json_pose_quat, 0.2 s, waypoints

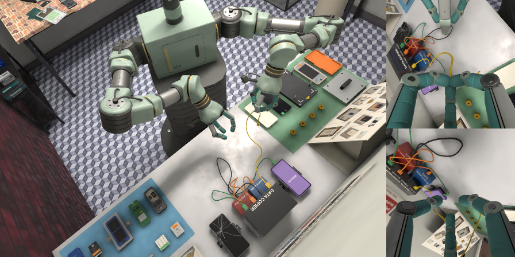R 419 54 955, 51 36 -78, -74 64 -19, 32, tips 0 -24 147, 21 12 147, -21 12 147. L 409 186 1019, 30 -40 -86, -94 -24 -22, 0, tips 0 6 133, 7 -5 134, -7 -5 133. Base. Camera 871 -105 1873, -49 4 -87, 30 95 -12
{"right": {"position": [0.419, 0.054, 0.955], "rotation": [0.327, -0.421, 0.844, 0.048], "gripper": 0.032, "thumb": [0.000, -0.024, 0.147], "index": [0.021, 0.012, 0.147], "middle": [-0.021, 0.012, 0.147]}, "left": {"position": [0.409, 0.186, 1.019], "rotation": [0.061, 0.747, -0.612, 0.253], "gripper": 0.000, "thumb": [0.000, 0.006, 0.133], "index": [0.007, -0.005, 0.134], "middle": [-0.007, -0.005, 0.133]}, "base": [0.000, 0.000, 0.000]}

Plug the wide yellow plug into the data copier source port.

{"right": {"position": [0.402, 0.057, 0.955], "rotation": [0.305, -0.346, 0.882, 0.100], "thumb": [0.000, -0.025, 0.147], "index": [0.022, 0.012, 0.147]}, "left": {"gripper": 0.001, "thumb": [0.000, -0.006, 0.124], "index": [-0.009, 0.005, 0.119], "middle": [0.009, 0.005, 0.119]}}
